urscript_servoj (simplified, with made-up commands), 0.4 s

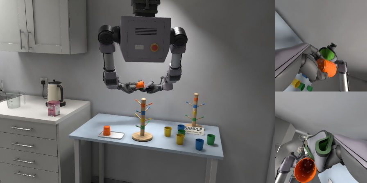R joints 33 7 46 87 -78 10, 570 -85 1136, -33 94 3, 88 32 -36, 3, tips 17 38 124, 21 58 126, 5 56 125, -12 43 56, -28 40 51. L joints 24 -5 64 74 -77 44, 542 -30 1158, -27 -93 24, -66 36 66, 42, tips 14 -17 124, 23 -74 125, 5 -74 126, -12 -43 56, -28 -40 50. Torso joints 746. Base. Camera -1498 201 1568, 97 -11 -22, -11 -99 3
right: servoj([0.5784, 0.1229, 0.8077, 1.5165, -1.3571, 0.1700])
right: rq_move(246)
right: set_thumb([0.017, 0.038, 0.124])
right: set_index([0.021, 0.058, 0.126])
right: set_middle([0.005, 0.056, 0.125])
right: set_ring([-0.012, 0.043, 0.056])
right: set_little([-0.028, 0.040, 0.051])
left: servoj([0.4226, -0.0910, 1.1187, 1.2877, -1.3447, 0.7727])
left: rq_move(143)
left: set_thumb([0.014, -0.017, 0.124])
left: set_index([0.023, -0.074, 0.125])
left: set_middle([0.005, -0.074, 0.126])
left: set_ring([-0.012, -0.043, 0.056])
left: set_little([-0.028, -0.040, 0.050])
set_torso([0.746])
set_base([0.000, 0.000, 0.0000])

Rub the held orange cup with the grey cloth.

right: servoj([0.5606, 0.1202, 1.0225, 1.5089, -1.3718, -0.4239])
right: rq_move(255)
right: set_thumb([0.018, 0.056, 0.117])
right: set_index([0.020, 0.045, 0.122])
right: set_middle([0.005, 0.047, 0.121])
right: set_ring([-0.012, 0.042, 0.056])
right: set_little([-0.027, 0.040, 0.050])
left: servoj([0.4661, -0.1044, 1.1048, 1.1736, -1.4606, 1.0542])
left: rq_move(182)
left: set_thumb([0.017, -0.048, 0.116])
left: set_index([0.022, -0.059, 0.122])
left: set_middle([0.005, -0.059, 0.120])
left: set_little([-0.027, -0.040, 0.051])
